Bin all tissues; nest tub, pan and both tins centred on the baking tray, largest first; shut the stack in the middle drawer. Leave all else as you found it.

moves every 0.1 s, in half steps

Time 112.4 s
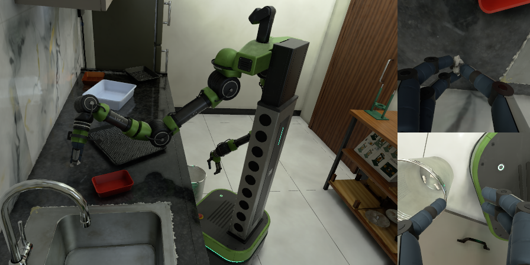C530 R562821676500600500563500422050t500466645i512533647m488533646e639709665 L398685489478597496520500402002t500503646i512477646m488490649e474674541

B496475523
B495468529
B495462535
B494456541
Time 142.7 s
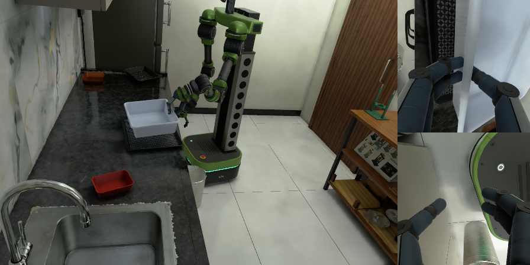C530 R495821828500600500599500514050t500466645i512533647m488533646e544709889 L482684614457589486415455472000t500508645i512493646m488494645e549684697

L500562498502502498500
L500564498501502496500
L500556500503500491500
L500546500502500488500
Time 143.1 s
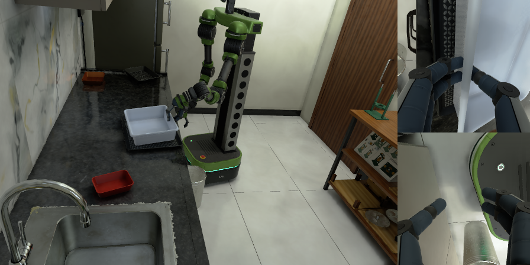C530 R495821828500600500599500514050t500466645i512533647m488533646e544709889 L482695613460591487414458472000t500508645i512493646m488494645e549686699

L498528502502500489500
L500514502
hold
hold
L502500502500500498500t500481489i500513494m500515493
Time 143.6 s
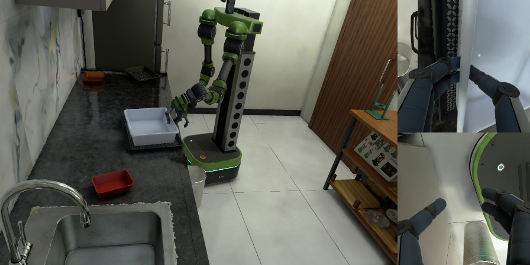C530 R495821828500600500599500514050t500466645i512533647m488533646e544709889 L482697613464592488412462472000t500508645i512493646m488494645e548685699

Lt500493497i500504498m500505498
Lt500501500i500499500m500499500
Lt500502500i500498500m500498500
Lt500502499i500496500m500496500
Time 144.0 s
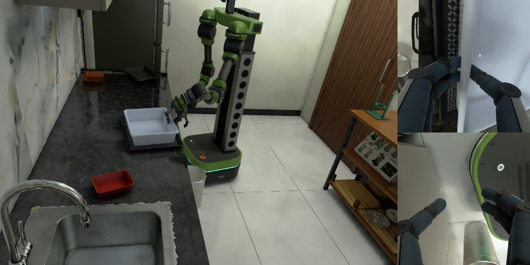C530 R495821828500600500599500514050t500466645i512533647m488533646e544709889 L482697613465593488412463472002t500511645i512492646m488493645e548685698

Lt500503499i500495500m500495500
Lt500512500i500488501m500487501
L501496504t500517501i500484501m500484501
Lt500513501m500486501
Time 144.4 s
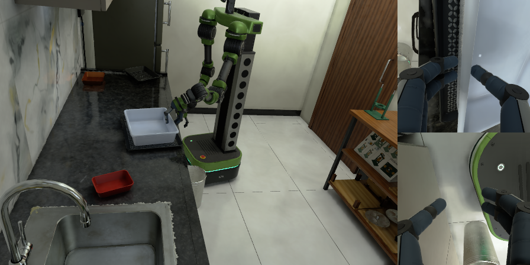C530 R495821828500600500599500514050t500466645i512533647m488533646e544709889 L482698613465593488412463472023t500522645i512481647m488481646e548685698

hold
hold
hold
L500496502
L498486502503500493500
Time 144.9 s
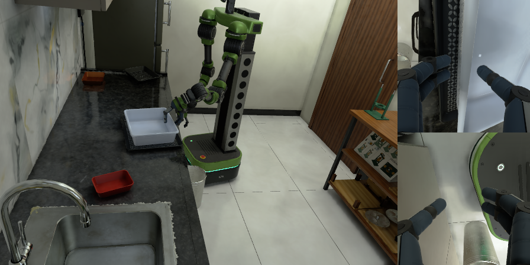C530 R495821828500600500599500514050t500466645i512533647m488533646e544709889 L482698613465593488412463472037t500528646i512473647m488473647e548685699

L496476501506500487500
L494466501506500485500
L496462503504500489500
L498460502503500491500
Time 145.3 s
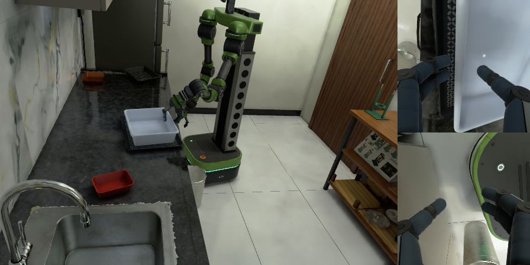C530 R495821828500600500599500514050t500466645i512533647m488533646e544709889 L481694613471595491409469471038t500528646i512473647m488473647e545681696

L500458502
L498442500501500496500
L495430509t500496500i500504500m500504500
L484430549500510502500t500494498i500504499m500504499
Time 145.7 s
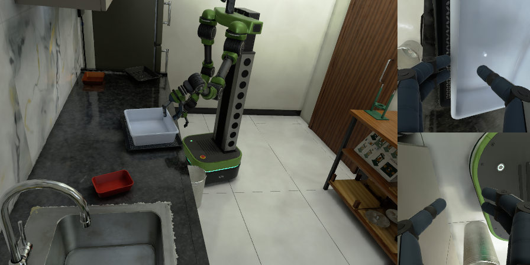C530 R495821828500600500599500514050t500466645i512533647m488533646e544709889 L481686613473596492409472471036t500527646i512474647m488474647e543677693

L472444596499518506500t500497500i500503500m500503500
L460468639500526510500t500495499i500504499m500504499
L454488658500528510500t500490497i500508498m500508498
L453504664502528510500t500501500i500499500m500500501
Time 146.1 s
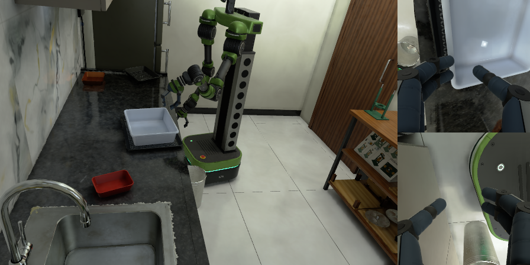C530 R495821828500600500599500514050t500466645i512533647m488533646e544709889 L476679631469595494407468481023t500520644i512480646m488480645e542683699

L451512666504528510500i500497501m500497501
L451514666504530510500t500506502
L451516668504530510500
L451516666504532510500
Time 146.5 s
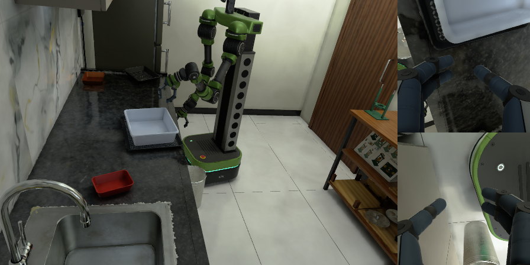C530 R495821828500600500599500514050t500466645i512533647m488533646e544709889 L468681657463593500407463495029t500524645i512477647m488477646e541693711

L451516666503532508500
L451514664505534507500
L451512664505534507500
L453510664506534509500
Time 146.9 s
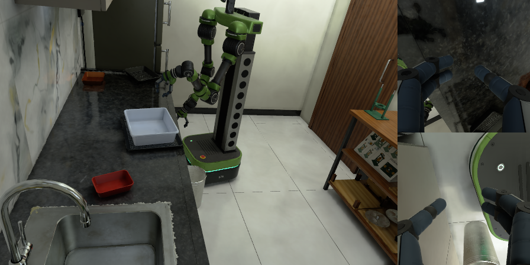C530 R495821828500600500599500514050t500466645i512533647m488533646e544709889 L460684684461591509409460511030t500524645i512477647m488477646e540699723

L453508664506534509500
L453506664506534509500
L451506664508534509500
L451504664508534509500
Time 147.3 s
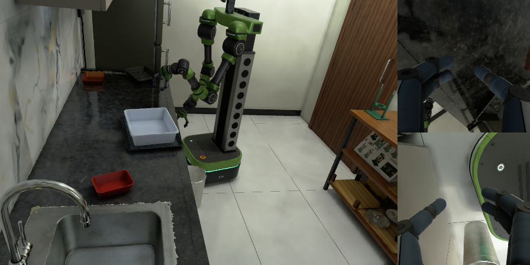C530 R495821829500600500599500514050t500466645i512533647m488533646e544709889 L452685711459589519415455527030t500524645i512477647m488477646e539703734

L450504663508534509500
L453502664506534509500
L452502662506532509500
L452502662506530509500
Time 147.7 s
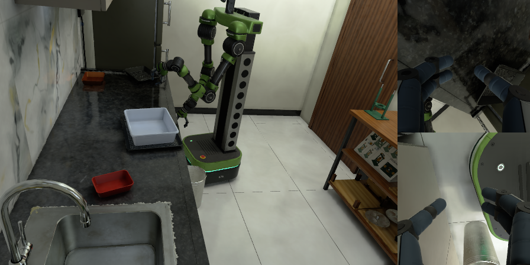C530 R495821829500600500599500514050t500466645i512533647m488533646e544709889 L444686737459586530423450541030t500524645i512477647m488477646e537705742

L450504663506530509500
L453506664506530509500
L452510662506530509500
L454520660506528509500
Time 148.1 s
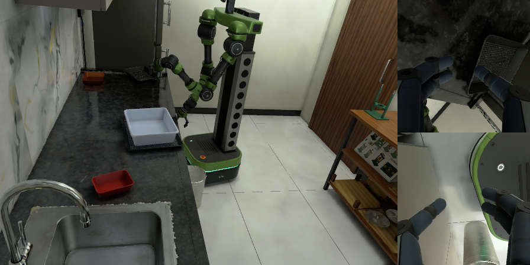C530 R495821829500600500599500514050t500466645i512533647m488533646e544709889 L436687764461584539434446551030t500524645i512477647m488477646e534705751

L456530647504528511500
L469528607503520508500
hold
hold
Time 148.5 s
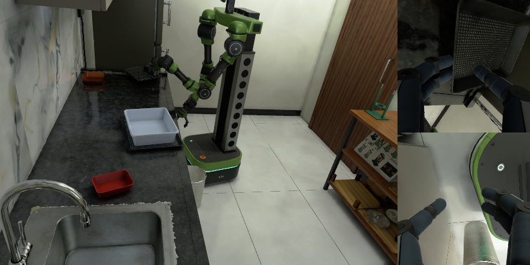C530 R495821829500600500599500514050t500466645i512533647m488533646e544709889 L430691784463582545443442558030t500524645i512477647m488477646e532704757

hold
L502498500
hold
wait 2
L504500497
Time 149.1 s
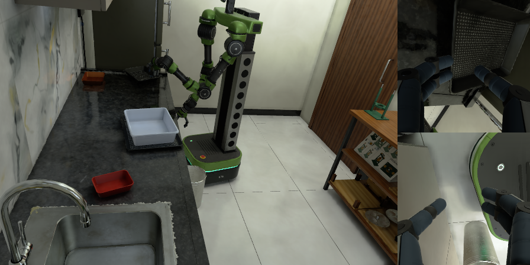C530 R495821829500600500599500514050t500466645i512533647m488533646e544709889 L430691784463581545443442558030t500524645i512477647m488477646e532704757

hold
hold
hold
hold
L497524507500502502500
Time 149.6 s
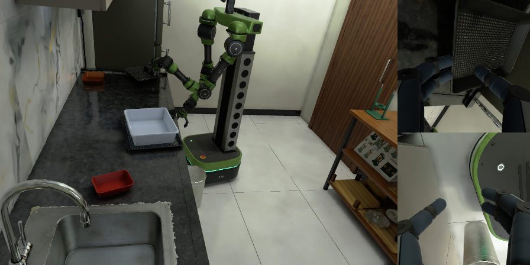C530 R495821829500600500599500514050t500466645i512533647m488533646e544709889 L430691784463581545443442558030t500524645i512477647m488477646e532704757

L494550513500504502500
L493564517
L494558515
L498548511
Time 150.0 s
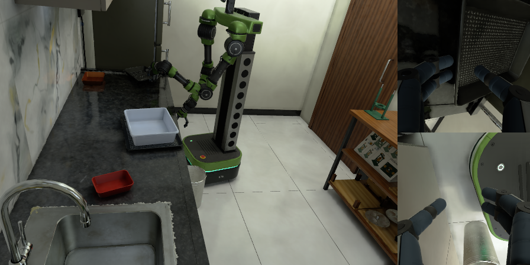C530 R495821829500600500599500514050t500466645i512533647m488533646e544709889 L429701786463581546444441559030t500524645i512477647m488477646e535706757

L499542506t500496500i500504500m500504500
L501530504t500492500i500507500m500507500
L500516502t500493498i500505499m500505499
Lt500498500i500503500m500502500
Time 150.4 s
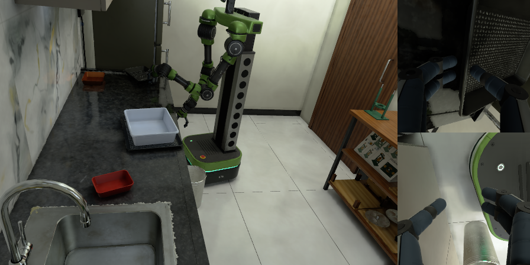C530 R495821829500600500599500514050t500466645i512533647m488533646e544709889 L429705787463581546444441559018t500517645i512483646m488482646e537707758

Lt500496500i500505500m500504500
Lt500497501
Lm500504500
Lt500493497i500506498m500506498
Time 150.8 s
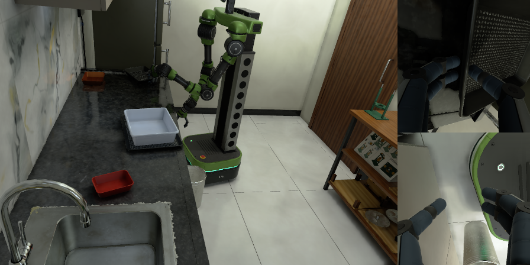C530 R495821829500600500599500514050t500466645i512533647m488533646e544709889 L429706787463581546444441559011t500514645i512487646m488485646e537707758

Lt500497500i500503500m500503500
Lt500498500i500502500m500501500
Lt500492497i500506498m500506498
Lt500483492i500513495m500513495
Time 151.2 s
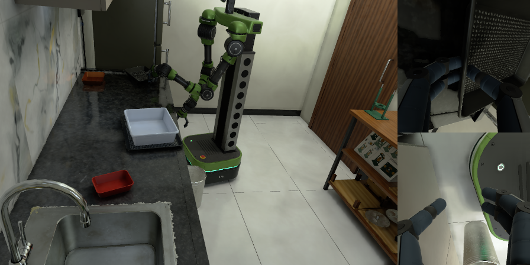C530 R495821829500600500599500514050t500466645i512533647m488533646e544709889 L429706787463581546444441559000t500509644i512492645m488491645e537707758

R500490498t500504500i500496500m500496500 Lt500487494i500510496m500510496
R498444486499500504500t500511500i500489500m500489500 Lt500482490i500515493m500513494
R497390470500500510500t500506499i500495499m500495499 Lt500480489i500516492m500515493
R495346460498500512500t500502500i500498500m500498500 Li500517492
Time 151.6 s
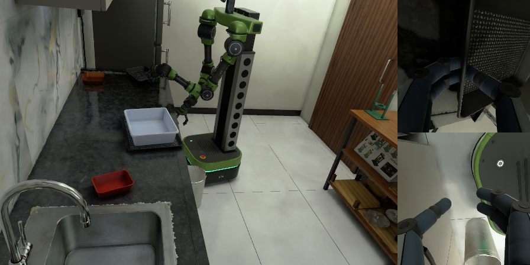C530 R495811826497600499599503514036t500473645i512526646m488526646e544708892 L429706787463581546444441559000t500507643i512492645m488492645e537707758

R496326454498500514500t500501500i500499500m500499500 L502498500m500515493
R496320454498500514500t500512497i500491498m500491498
R494320452498498514500t500502500i500497500m500498500 L502496500
R494320452500498514500t500504500i500496500m500497500 L502484500496500499500
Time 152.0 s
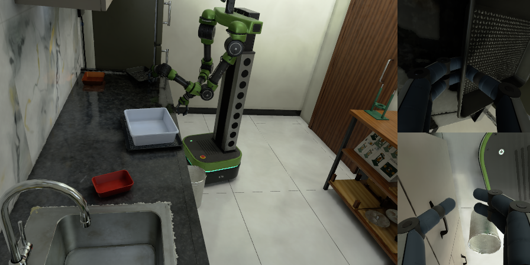C530 R493783818489599498598511515026t500479644i512522646m488522646e542705901 L429706787464581546444442559000t500507643i512493645m488492645e537707758

R492320453500500512500t500511497i500491498m500491498 L502468500491500497500
R492320453500500512500t500501500i500499500m500499500 L502442502485502494500
R490320453500500512500t500495502i500503501m500502501 L504420499483500495500
R486322452500500514500i500505502 L510394488487494496500
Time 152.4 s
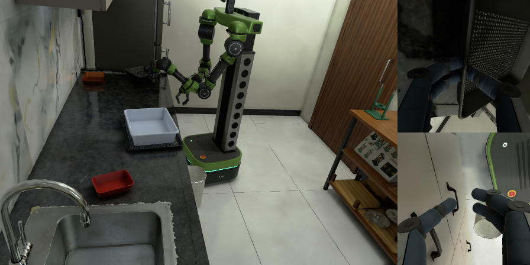C530 R491754811482598498597518515024t500479645i512520646m488521646e538706899 L429697787466585539443448564000t500507643i512492645m488492644e532704758

R481322450502500514500 L519380470491486497500
R473324448502500512500 L533378434498478498500
R465326447502500512500 L545388397500472500500
R446332446502500510500 L554412365500466502500t500478487
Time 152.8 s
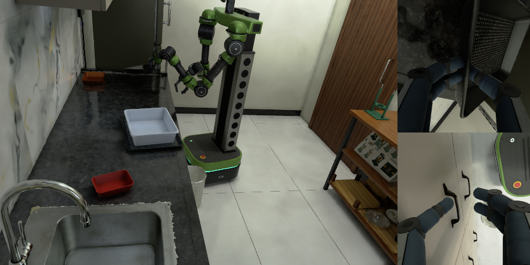C530 R486726803475597498596525515028t500477646i512522647m488522646e534711885 L433678776463587533435450557000t500508644i512493645m488492644e526701756

R430342447504500510500 L560434348500460502500
R404358447503500508500 L562456341500456502500
R382376449 L564470339502454500500
R360400453501500506500 L566482339502456500500
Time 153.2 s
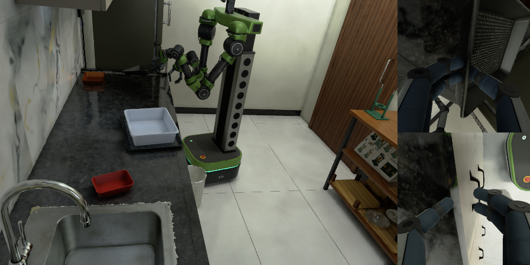C530 R470703794472596500595527516028t500477646i512522647m488522646e528714858 L443671750456587523423450540000t500508644i512493645m488492644e528701747

R345420457 L564490337500460502500
R335440461 L563496335500468502500
R328454464499500504500 L559500342500478502500
R324468465 L543500385500488500500
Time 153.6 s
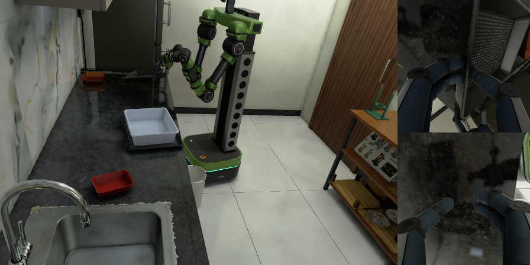C530 R443693787471596500595529516028t500477646i512522647m488522646e513709838 L452671723452586516418450526000t500508644i512492645m488492644e534702738

R320478467497500505500 L526500437
R318484470
R319490472
R319494472495498505500
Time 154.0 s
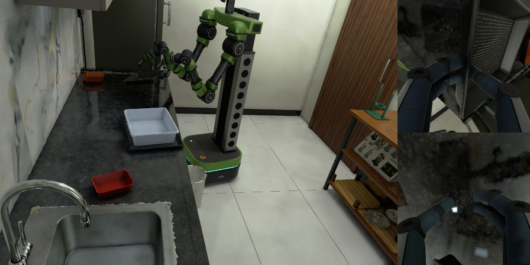C530 R414690783470595500594529516028t500477646i512522647m488522646e496702830 L454671718453587515417451525000t500508644i512493645m488492644e535701734

R321496471
R321498471495498505500
R321500471495498505500 L502498502501500504500
R321502471
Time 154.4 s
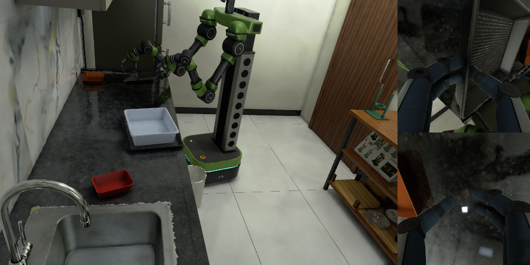C530 R384690778469595498594531516028t500477646i512522647m488522646e480690825 L454671718452587515417450525000t500508644i512493645m488492644e535702734

R321504473493498505500
R327504472
R335504473
R379504480494500503500
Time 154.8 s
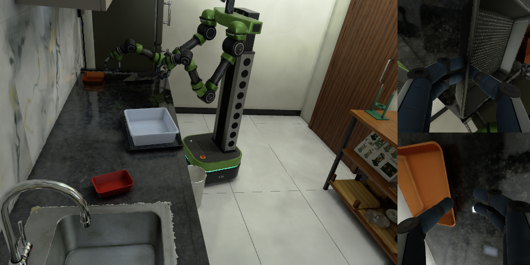C530 R356690774467594496593533516028t500477646i512522647m488522646e463673822 L454671718452586515417450525000t500508644i512493645m488492644e536702734

R431504489
hold
Lt500478486i500516492m500514494
hold
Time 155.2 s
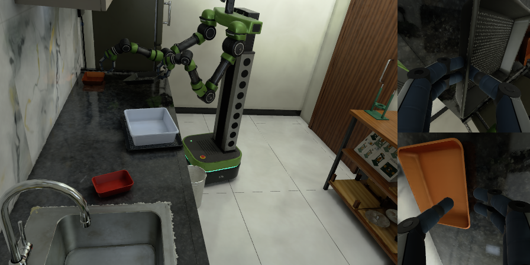C530 R350690773467594494593534515028t500477646i512522647m488522646e458665821 L454671718452586515417450525000t500508644i512492645m488492645e536702734

R504502499 L500496502
hold
hold
R506500499 L501496504
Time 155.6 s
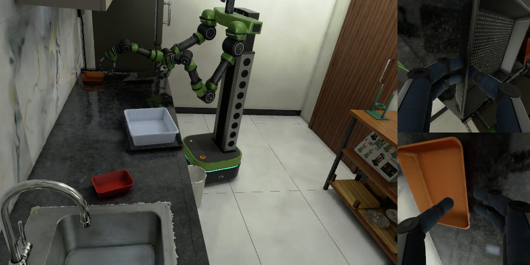C530 R350690773467594494593534515028t500477646i512522647m488522646e458665821 L453671718452586515417450525000t500508644i512492645m488492645e536702734

hold
hold
hold
R490530491
R479560483
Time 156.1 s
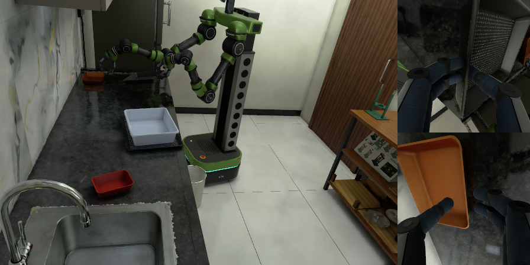C530 R350691773466594494593534515028t500477646i512522647m488522646e458665821 L453671719452586515417450525000t500508644i512492645m488492645e536702734

R477576484
R484568490500498502500t500505500i500495500m500497501
R493544497t500506500m500496501
Rt500506500i500494500m500495500
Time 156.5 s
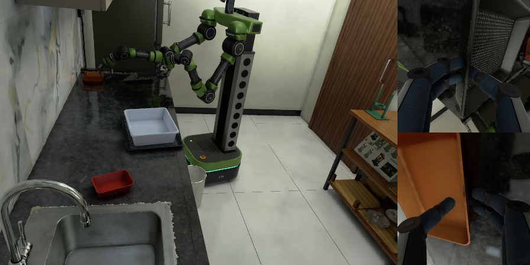C530 R346703770466594494593534516022t500480646i512519647m488520647e457662820 L453671718452586515417450525000t500508644i512492645m488492645e536702734

Rt500506500i500494500m500494500
Rt500506500i500494500m500494500
Rt500506500i500494500m500494500
Rt500506500i500494500m500494500
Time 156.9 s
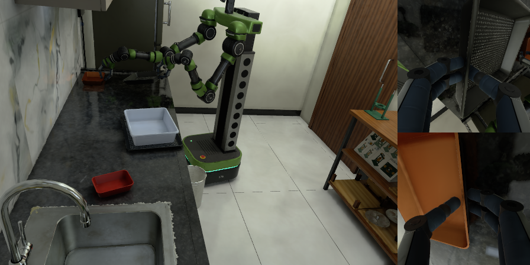C530 R346704770466594494592535516008t500488646i512512647m488513647e457662820 L453671719452586515417450525000t500508644i512492645m488492645e536702734

Rt500506500i500494500m500494500
Rt500506500i500494500m500494500
Rt500502499i500498499m500498499
Rt500511494i500491495m500492496
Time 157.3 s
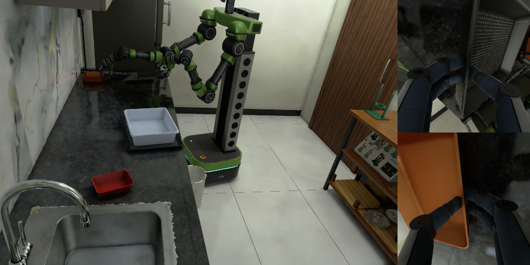C530 R346704770466594494592535516000t500491646i512509647m488509647e457662820 L453671719452586515417450525000t500508644i512492645m488492645e536702734

Rt500520488i500484491m500485492
R502494502t500525484i500479489m500480489
R503482504t500524485i500480490m500481490
R505466503499500504500
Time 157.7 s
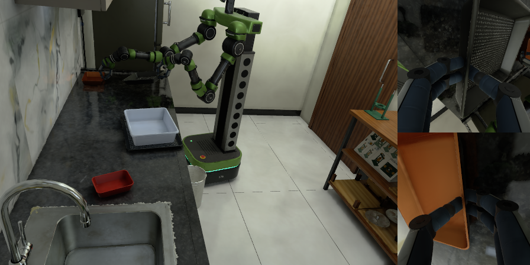C530 R346703770466594494593534516000t500493645i512508646m488508646e457662820 L453671719452586515417450525000t500508644i512492645m488492645e536702734

R505442503499500506500
R509424505499500506500
R527412518
R552412534
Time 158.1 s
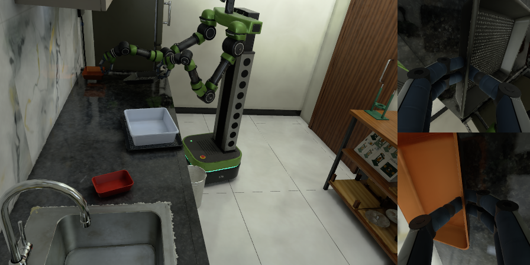C530 R348691771464593494592537516000t500493645i512508646m488508646e458663820 L453671718452586515417450525000t500508644i512492645m488492645e536702734

R582432553
R604452566500500502500
R620468573
R626476576
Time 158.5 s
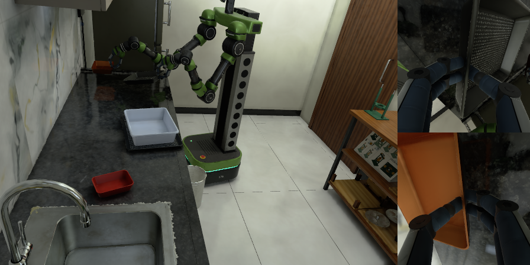C530 R364683781463593494591538516000t500493645i512508646m488508646e465678825 L453671719452586515417450525000t500508644i512492645m488492645e536702734

R630480575
R624484572
R592490553
hold
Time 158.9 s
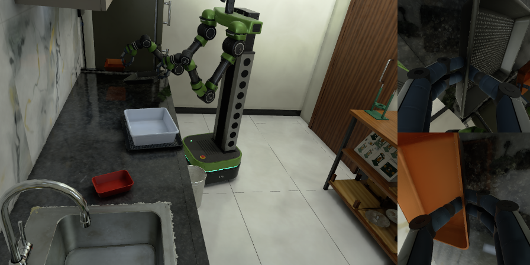C530 R382681791462592494591538516000t500493645i512508646m488508646e476691831 L453671719452586515417450525000t500508644i512492645m488492645e536702734

hold
hold
Lt500477486m500513495
hold
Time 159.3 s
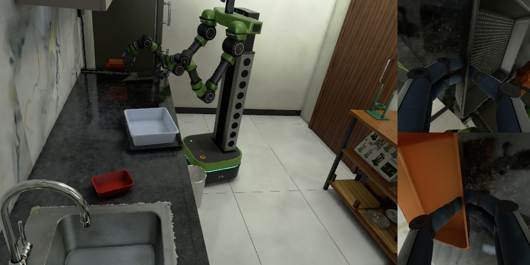C530 R383681792463593494591537516000t500493645i512508646m488508646e477692832 L453671718452586515417450525000t500508644i512492645m488492645e535702734

hold
hold
R503496504
R501494504
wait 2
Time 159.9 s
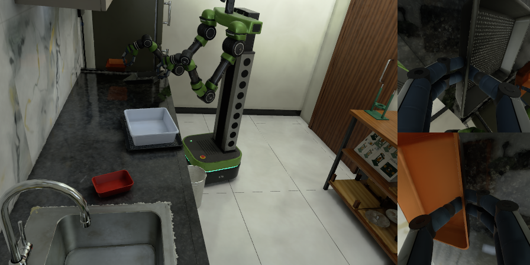C530 R383681792463593494591537516000t500493645i512508646m488508646e477692832 L453671719452586515417450525000t500508644i512492645m488492645e536702734

hold
R502498502
hold
R502496502 L502494502
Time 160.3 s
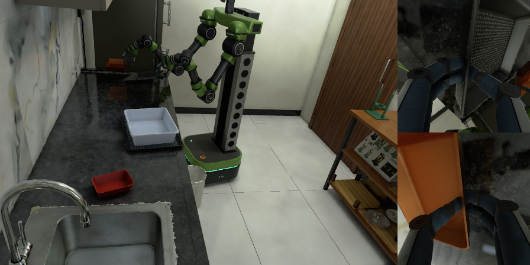C530 R383681792463593494591537516000t500493645i512508646m488508646e477691832 L453671719452586515417450525000t500508644i512492645m488492645e536702734

R502488502e500490500 L502488502e498490500
R502478502e500480500 L502478502e498480500
R502464502e500466500 L502464502e498466500
R502452502e500456500 L502452502e498454500
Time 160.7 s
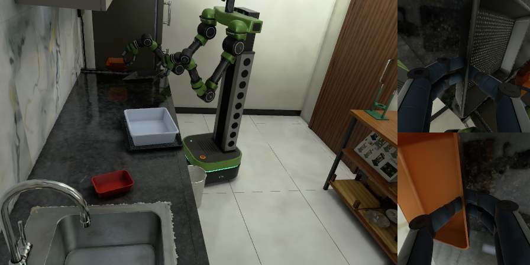C530 R383679792463593494591537516000t500493645i512508646m488508646e477689832 L453668719452587515417450525000t500508644i512492645m488492645e535699734

R502440502e498446498 L502440502e496446499
R502430502e493440497 L502430502e491440495
R502434502e495440497 L502434502e493440495
R502438502e498442498 L502438502e495442497
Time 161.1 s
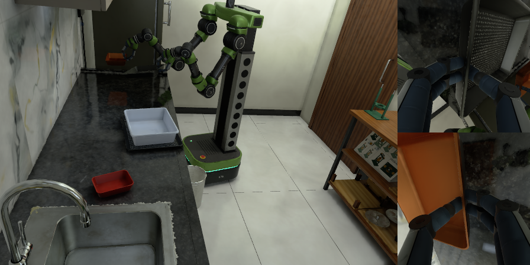C530 R383669792463593494591537516000t500493645i512508646m488508646e476680831 L453658719452586515417450525000t500508644i512492645m488492645e534690734

R502442502e500444500 L502442502e498444500
R502442502e500444500 L502442502e498444500
R502444502e500444500 L502444502e500446502
R502442502t500523486i500479489e500444500 L502442502e500444500
